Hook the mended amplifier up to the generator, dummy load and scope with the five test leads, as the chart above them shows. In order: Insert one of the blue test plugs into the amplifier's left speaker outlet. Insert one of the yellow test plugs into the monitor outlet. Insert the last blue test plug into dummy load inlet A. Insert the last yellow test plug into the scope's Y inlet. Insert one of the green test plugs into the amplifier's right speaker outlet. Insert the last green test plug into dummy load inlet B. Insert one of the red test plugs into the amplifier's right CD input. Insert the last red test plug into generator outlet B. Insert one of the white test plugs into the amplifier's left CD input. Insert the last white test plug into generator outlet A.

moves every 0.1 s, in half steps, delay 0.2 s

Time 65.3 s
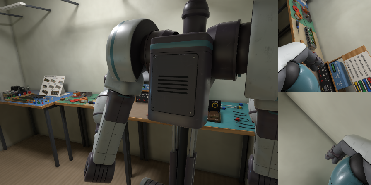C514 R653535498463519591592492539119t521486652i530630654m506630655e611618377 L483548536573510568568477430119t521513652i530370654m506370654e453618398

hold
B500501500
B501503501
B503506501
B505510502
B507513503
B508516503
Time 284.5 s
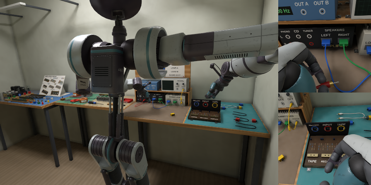C514 R608586513442581507553531579010t525537633i526580635m509554593e624499379 L519619619539592494508490401000t524456633i528431635m509444578e385567581

L499454524490442499500t503481490i503517490e563512514
L501452526490442497500e567512512
L503458527490440497500e571512511
L506460531492442497500e575508511
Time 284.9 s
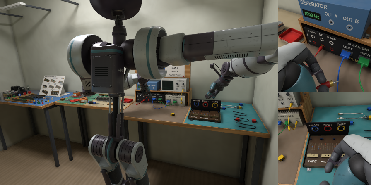C514 R608586513442581507553531579010t525537633i526580635m509554593e624499379 L519608625542591504549482414000t525456633i527431635m509444578e397570584

L512466538492448497500e573504511
L515476542494458499500
L517484544496470500500
L515492542498480498500
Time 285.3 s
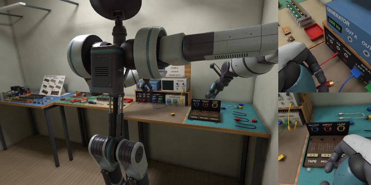C514 R608586513442581507553531579010t525537633i526580635m509554593e624499379 L520600632541590516578474443000t525456633i527431635m509444578e411572586

L510498531500488498500
L508500519
L503498508502498500500t502486493i503514493m500500499
L502498502t501490495i502510495
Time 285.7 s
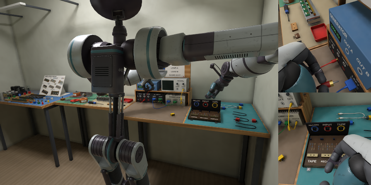C514 R609586513442581507553531579010t525537633i526580635m509554593e624499379 L523597640540589520586472457000t525456633i527431635m509444578e420571587

L500500500t501491496i501509496
hold
hold
hold
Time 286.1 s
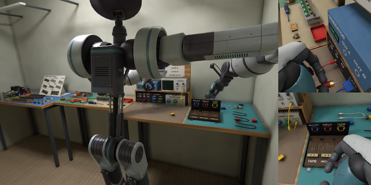C514 R608586513442581507553531579010t525537633i526580635m509554593e624499379 L523597642539589522586472457000t524456633i528431636m509444578e421571587

hold
L503498506498496502500
L508496515496492501500
L515494526492490503500e537482511
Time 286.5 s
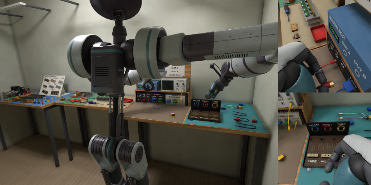C514 R608586513442581507553531579010t525537633i526580635m509554593e624499379 L523597642539589522586472457000t524456634i527431636m509444578e421571587

L518494532491488505500e544470517
L518494532493490505500t502490495i502509495m500500501e540470517
L515498526496494503500i501508495
L510498519498496502500
